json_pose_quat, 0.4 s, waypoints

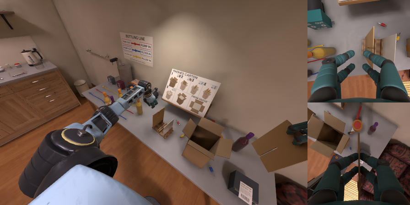R 577 -232 509, 22 14 -97, 50 -87 -1, 0, tips 19 -6 130, 19 7 130, -19 7 130, -19 -6 130. L 592 434 274, 31 -3 -95, -14 -99 -1, 18, tips 19 17 131, 19 -17 131, -19 -17 131, -19 17 131. Base. Head 38 42. Camera 121 52 846, 58 46 -67, 61 -79 0
{"right": {"position": [0.577, -0.232, 0.509], "rotation": [0.038, -0.958, -0.256, -0.126], "gripper": 0.000, "thumb": [0.019, -0.006, 0.130], "index": [0.019, 0.007, 0.130], "middle": [-0.019, 0.007, 0.130], "ring": [-0.019, -0.006, 0.130]}, "left": {"position": [0.592, 0.434, 0.274], "rotation": [0.006, 0.985, -0.068, 0.156], "gripper": 0.018, "thumb": [0.019, 0.017, 0.131], "index": [0.019, -0.017, 0.131], "middle": [-0.019, -0.017, 0.131], "ring": [-0.019, 0.017, 0.131]}, "base": [0.000, 0.000, 0.000], "head": [0.662, 0.733]}

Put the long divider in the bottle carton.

{"right": {"thumb": [0.019, 0.017, 0.116], "index": [0.019, -0.029, 0.102], "middle": [-0.019, -0.029, 0.102], "ring": [-0.019, 0.028, 0.103]}, "left": {"position": [0.589, 0.386, 0.267], "rotation": [0.009, 0.985, -0.069, 0.156], "thumb": [0.019, 0.017, 0.130], "index": [0.019, -0.017, 0.130], "middle": [-0.019, -0.016, 0.131], "ring": [-0.019, 0.016, 0.130]}}
